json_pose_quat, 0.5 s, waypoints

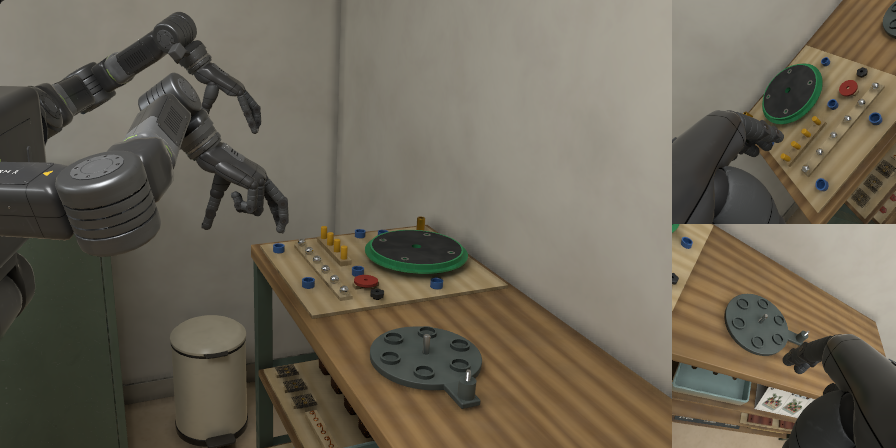R 432 -43 269, 0 0 -100, 100 0 0, 96, tips 15 -12 123, 23 106 124, 6 106 125, -10 40 66, -21 39 60. L 365 396 327, 0 0 -100, -100 0 0, 96, tips 15 12 123, 21 -106 124, 4 -106 125, -13 -107 122, -28 -104 102. Base. Camera 520 -1117 668, 5 94 -35, 100 -5 3
{"right": {"position": [0.432, -0.043, 0.269], "rotation": [0.000, 0.707, 0.707, 0.001], "gripper": 0.096, "thumb": [0.015, -0.012, 0.123], "index": [0.023, 0.106, 0.124], "middle": [0.006, 0.106, 0.125], "ring": [-0.010, 0.040, 0.066], "little": [-0.021, 0.039, 0.060]}, "left": {"position": [0.365, 0.396, 0.327], "rotation": [0.001, -0.707, 0.707, 0.000], "gripper": 0.096, "thumb": [0.015, 0.012, 0.123], "index": [0.021, -0.106, 0.124], "middle": [0.004, -0.106, 0.125], "ring": [-0.013, -0.107, 0.122], "little": [-0.028, -0.104, 0.102]}, "base": [0.000, 0.000, 0.000]}

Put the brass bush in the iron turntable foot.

{"right": {"position": [0.434, -0.041, 0.268], "rotation": [0.000, 0.707, 0.707, -0.001], "middle": [0.005, 0.106, 0.125], "ring": [-0.010, 0.041, 0.066], "little": [-0.020, 0.038, 0.061]}, "left": {"position": [0.368, 0.398, 0.325], "rotation": [-0.001, -0.707, 0.707, -0.001]}, "base": [0.045, 0.042, 0.172]}
